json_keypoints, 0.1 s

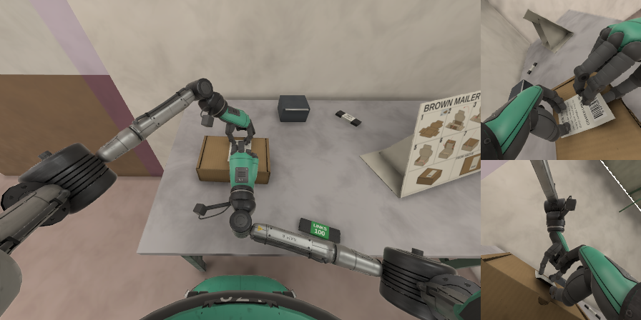R 482 6 892, 85 -3 -53, 53 -1 85, 34, tips 16 18 124, 23 67 126, 6 67 126, -10 40 63, -22 39 58. L 567 2 871, 1 -2 -100, -11 99 -2, 26, tips 15 -26 125, 24 -67 125, 6 -68 125, -10 -40 66, -22 -39 59. Base. Head 0 46. Camera 119 0 1321, 63 0 -78, 0 -100 0
{"right": {"points": [380.7, 9.9, 955.1, 468.2, 5.9, 868.9, 496.6, 5.5, 914.4], "thumb": [15.6, 18.5, 124.0], "index": [23.3, 66.9, 125.7], "middle": [6.2, 67.3, 125.5], "ring": [-9.7, 40.2, 63.0], "little": [-21.8, 39.4, 57.7]}, "left": {"points": [565.8, 4.9, 990.7, 564.5, 24.9, 870.2, 569.7, -20.9, 871.3], "thumb": [15.1, -26.4, 124.8], "index": [24.1, -67.5, 125.3], "middle": [6.2, -67.6, 125.2], "ring": [-9.9, -40.3, 65.8], "little": [-21.5, -39.0, 59.5]}, "base": [0.0, 0.0, 0.000], "head": [0.000, 0.800]}

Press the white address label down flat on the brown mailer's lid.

{"right": {"points": [382.0, 9.8, 954.6, 469.9, 5.9, 869.0, 497.6, 5.5, 913.3], "thumb": [14.6, 20.5, 124.0], "index": [23.2, 67.0, 125.7], "middle": [6.2, 67.4, 125.5], "ring": [-9.7, 40.2, 64.2], "little": [-21.5, 39.1, 58.6]}, "left": {"points": [565.8, 5.7, 985.1, 564.1, 25.4, 864.5, 569.4, -20.6, 865.8], "thumb": [15.9, -26.2, 125.1], "index": [24.1, -67.6, 125.3], "middle": [6.1, -67.7, 125.1], "ring": [-9.9, -40.3, 65.9], "little": [-21.3, -39.0, 59.6]}, "base": [0.0, 0.1, 0.000]}
